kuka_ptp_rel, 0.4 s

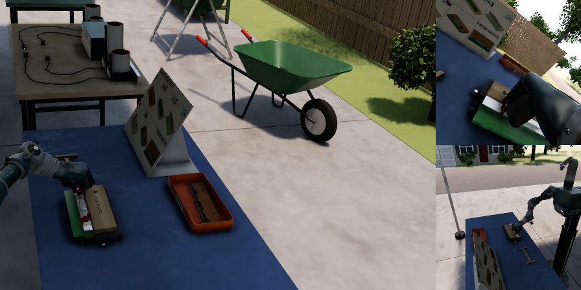R joints 17 50 -54 126 -10 -63 75, 468 -108 57, 34 9 -94, 94 0 34, 0, tips 21 44 80, 18 44 123, 6 43 75, -10 40 67, -22 39 60. Torso joints 781. Base. Camera 263 -1697 999, 34 84 -43, 94 -34 8

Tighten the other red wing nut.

PTP_REL {A1 -3.06, A2 2.85, A3 0.65, A4 2.75, A5 -1.86, A6 0.32, A7 1.77}
SET_index({index_x -0.5, index_y 5.3, index_z 2.1})
SET_base({forward 0.2, left -0.3, turn_left -0.12})
